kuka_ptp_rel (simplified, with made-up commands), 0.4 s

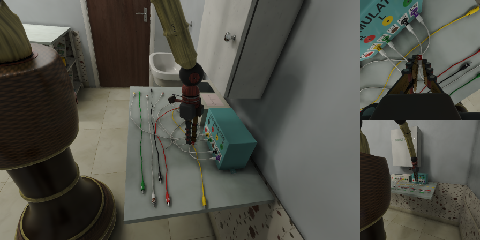R joints 30 42 37 74 -12 20 38, 575 -336 92, 7 -13 -99, -83 -55 1, 10. Torso joints 381. Base. Camera 207 -769 604, 46 66 -60, 86 -50 11

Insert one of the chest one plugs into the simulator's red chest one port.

PTP_REL {A1 -5.85, A2 3.46, A3 -2.61, A4 -2.61, A5 9.11, A6 0.93, A7 -29.84}
GRIP(0.0)
